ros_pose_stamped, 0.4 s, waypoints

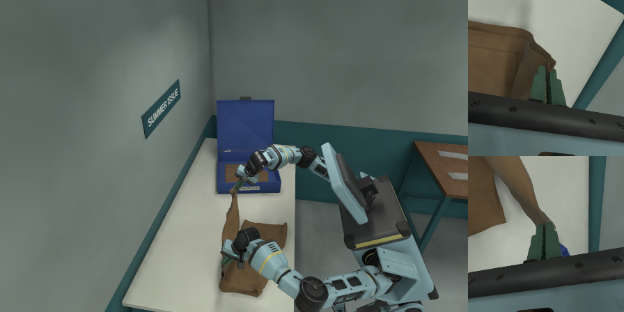R 707 -150 296, 49 0 -87, 87 0 49, 2. L 702 224 177, 47 -1 -88, 88 2 47, 4. Base. Camera 528 1053 1292, 14 -82 -55, -99 -17 1
right_pose: {position: {x: 0.7075, y: -0.1504, z: 0.2963}, orientation: {x: 0.683, y: 0.684, z: 0.179, w: 0.181}}
right_gripper: {position: 0.0023}
left_pose: {position: {x: 0.7024, y: 0.2239, z: 0.1765}, orientation: {x: 0.678, y: 0.693, z: 0.169, w: 0.176}}
left_gripper: {position: 0.0042}
base: {forward: 0.0000, left: 0.0000, turn_left: 0.000}

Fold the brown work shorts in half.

right_pose: {position: {x: 0.7472, y: -0.1480, z: 0.2815}, orientation: {x: 0.683, y: 0.679, z: 0.189, w: 0.191}}
right_gripper: {position: 0.0019}
left_pose: {position: {x: 0.7376, y: 0.2253, z: 0.1638}, orientation: {x: 0.678, y: 0.693, z: 0.170, w: 0.177}}
left_gripper: {position: 0.0014}
